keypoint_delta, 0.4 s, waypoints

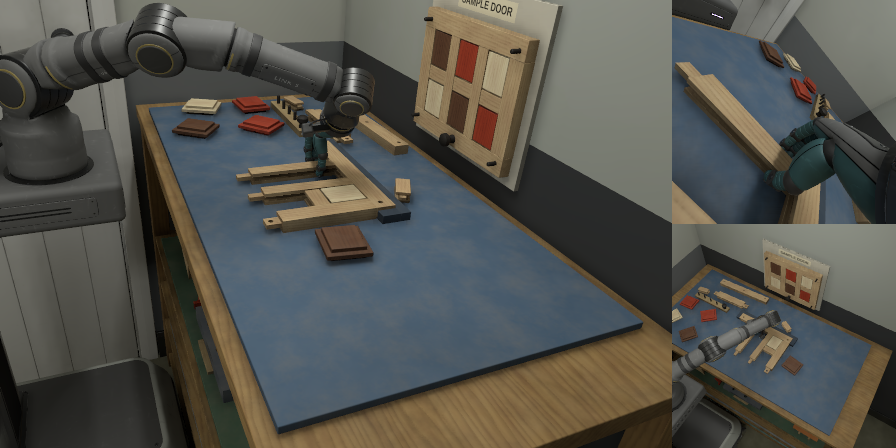R -11 455 1021, -2 100 4, -40 -5 91, 22, tips 14 21 104, 18 55 105, 4 55 105. Base. Camera 482, 3 49 87, 100 -6 0

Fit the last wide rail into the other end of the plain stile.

R504468534498501466507498535t499484500i500517500m500517500 B500500500
